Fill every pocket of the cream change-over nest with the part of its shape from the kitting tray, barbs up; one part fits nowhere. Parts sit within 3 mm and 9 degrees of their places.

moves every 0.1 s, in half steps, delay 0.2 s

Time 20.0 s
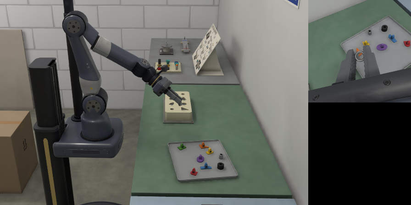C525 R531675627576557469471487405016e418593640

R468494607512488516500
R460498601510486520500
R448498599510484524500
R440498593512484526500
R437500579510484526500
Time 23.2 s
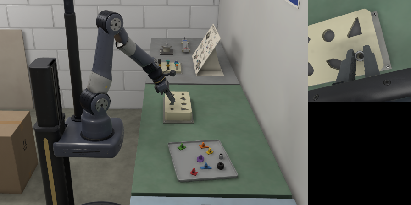C525 R528709693552585498498499400016e452596657

hold
R500502498
R500500498
hold
hold
hold
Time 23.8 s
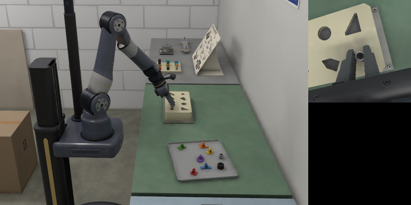C525 R528712693552585499498500400016e456597660

hold
R498498498
hold
R498498498
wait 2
R498502498
R498504498
R500508500
R500510500
R498508498
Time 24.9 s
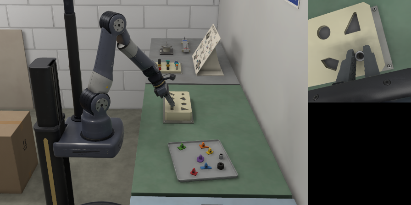C525 R527713693552585499498500400016e456597660

R498508498
R500508498
R500508498
R498508498
R498506498
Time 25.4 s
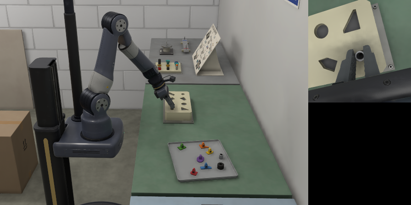C525 R527716693552585499498500400016e458598662

hold
hold
R500504498500500502514
hold
hold
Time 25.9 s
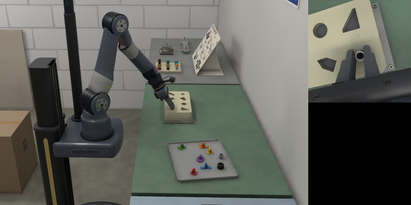C525 R527716693552585499498500400016e458598662

hold
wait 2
R500490498
R500480496500498498500
R504466488502496494500
R510454476504496490500
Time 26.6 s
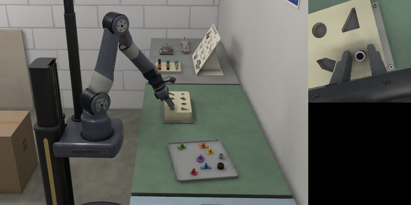C525 R528716693551586499498500400030e458598662

R517450456504494486500
R523452438504494482500
R525460420504494480500
R527470410502496482500
R528480406500498486500
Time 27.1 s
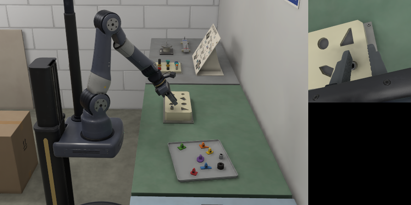C525 R531705684560580503503502400030e449594652

R528488406498498490500
R528492404498498494500
R528496406498500496497
R530502405496500498500
R530508405496498502500
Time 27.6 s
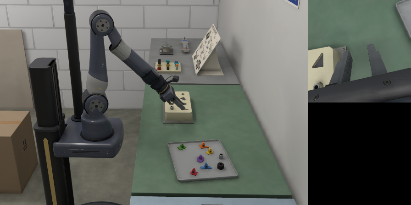C525 R538700658569572506506502400030e445593644

R530514405496496506500
R531520409496494510500
R531532415496492512500
R529542422498488516500
R523548438498486518500
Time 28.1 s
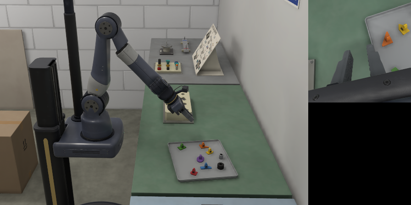C525 R547703632567574506510499400027e455595637

R517548456498486516500
R512540476498490512500
R506526488498494508500
R502512496498496504500
hold
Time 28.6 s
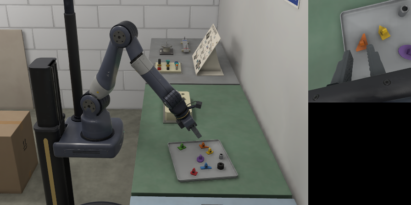C525 R552716617554583512522500402027e471601628

R498498500
hold
hold
hold
hold
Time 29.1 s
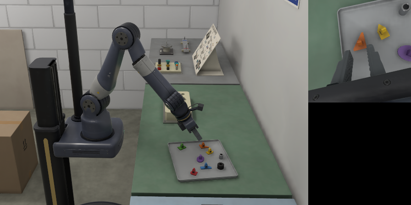C525 R553717616552585512523500403027e472602627

R500498502
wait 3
R506506502
R516514504
R526526506
R530534506
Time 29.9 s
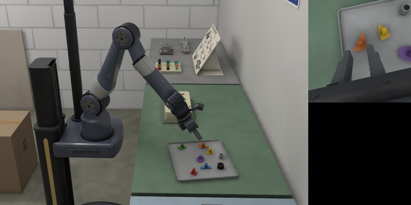C525 R553718617552584512523500403027e473603627

R524534504
R512530502
R504520502
R500508500
R498502500
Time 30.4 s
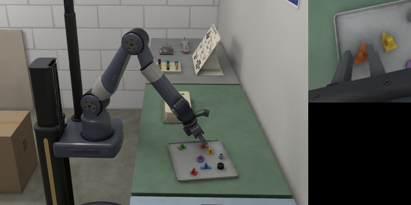C525 R560726618552585512523500403027e482608625

hold
hold
R498498500500502500473
hold
hold
